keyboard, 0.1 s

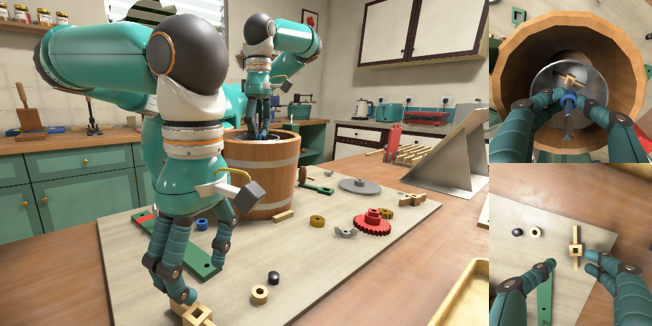R -52 201 231, 0 100 1, -57 0 -82, 42, tips 0 -30 146, 12 29 147, -12 29 147. L 31 90 583, -1 100 0, -43 0 -90, 15, tips 0 16 145, 12 -15 146, -12 -17 146. Base. Camera 296, 0 28 96, 100 0 0

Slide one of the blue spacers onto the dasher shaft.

L> f3 x15
